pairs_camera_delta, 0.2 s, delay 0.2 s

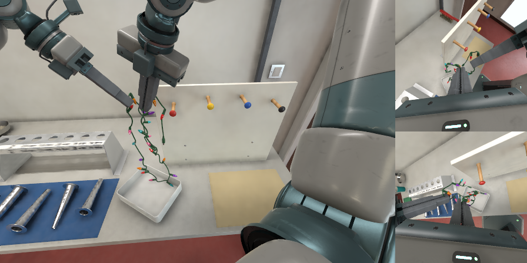R -138 -70 409, -37 55 75, 86 50 6, 3. L -195 -83 425, 55 54 63, 64 20 -74, 3. Camera 595, 0 -79 -62

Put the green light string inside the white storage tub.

R: position x=-15 y=+85 z=+27 rotation rx=-14.7 ry=+19.5 rz=+24.7 grip=-3 | L: position x=-15 y=+85 z=+27 rotation rx=+2.3 ry=+3.8 rz=+3.0 grip=-3
